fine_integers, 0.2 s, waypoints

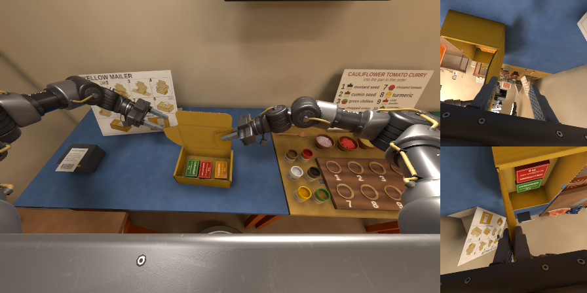R 495 -17 170, 4 86 -50, -100 4 0, 7. L 575 248 170, -9 -86 -50, 99 -10 0, 56. Base. Head 0 54. Camera 123 0 625, 58 0 -81, 0 -100 0
49513,-1686,17026,-15478,16082,8866,746,57522,24837,16992,16775,15127,-9742,5593,0,0,0,10,9507

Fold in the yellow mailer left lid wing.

49473,-1679,17016,-15497,16074,8843,0,57421,24365,17033,16805,15143,-9725,5593,0,0,-3,100,9474
